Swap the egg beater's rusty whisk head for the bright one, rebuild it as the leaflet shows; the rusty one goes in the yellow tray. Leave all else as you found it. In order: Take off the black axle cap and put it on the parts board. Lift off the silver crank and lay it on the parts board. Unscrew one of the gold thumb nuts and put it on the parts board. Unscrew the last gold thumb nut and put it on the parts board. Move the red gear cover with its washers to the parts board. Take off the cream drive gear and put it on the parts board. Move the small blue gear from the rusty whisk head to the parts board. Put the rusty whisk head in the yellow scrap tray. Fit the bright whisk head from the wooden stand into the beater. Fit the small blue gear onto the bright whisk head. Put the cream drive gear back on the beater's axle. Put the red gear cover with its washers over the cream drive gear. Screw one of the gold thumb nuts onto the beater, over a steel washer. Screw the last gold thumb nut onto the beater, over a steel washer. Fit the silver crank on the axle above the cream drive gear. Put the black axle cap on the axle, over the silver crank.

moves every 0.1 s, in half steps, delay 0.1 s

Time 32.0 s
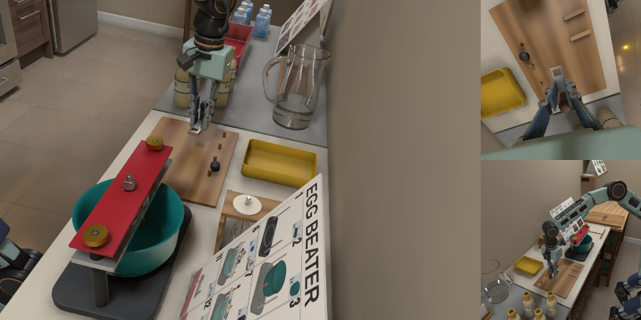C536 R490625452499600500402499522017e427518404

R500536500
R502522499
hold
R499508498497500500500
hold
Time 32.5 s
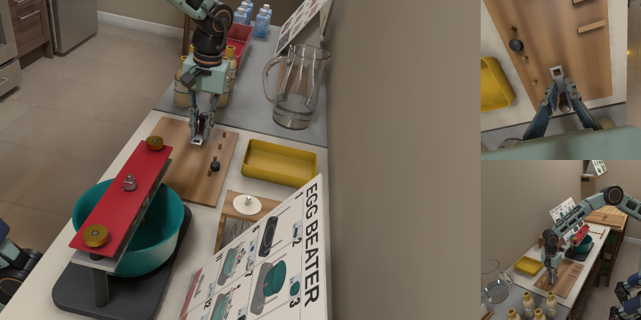C536 R490633454500600501401500516017e429522405

hold
R499504498
R499502498498500501516
hold
hold
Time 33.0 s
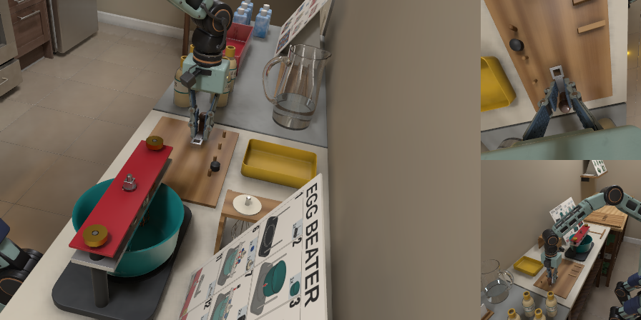C536 R490633454501600501401501516017e429522405

hold
R500498500
R500486500
R500468500
R500440497500504500500
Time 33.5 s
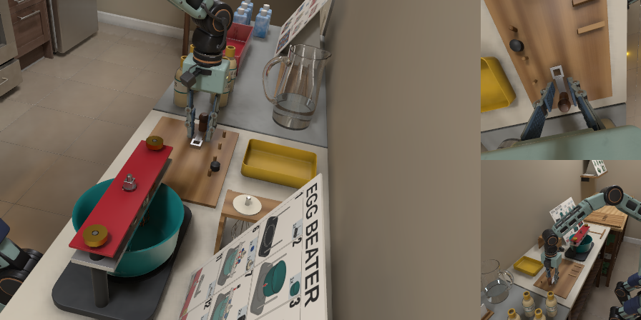C536 R490632454500600500401500516033e429521405

R499420493500512500511
R495424481500536500500
R492436468500564500500
R488456461501580502500
R490466456501588502500
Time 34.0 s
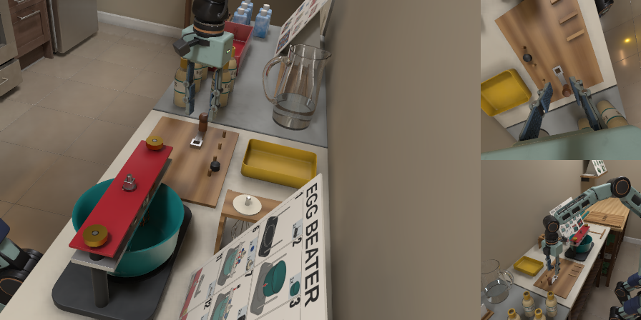C536 R489615450501600500409501541044e422511403

R490474454500592500500
R489474455498594501500
R487476456500590503500
R489476455500590500500
R489474455500592500500
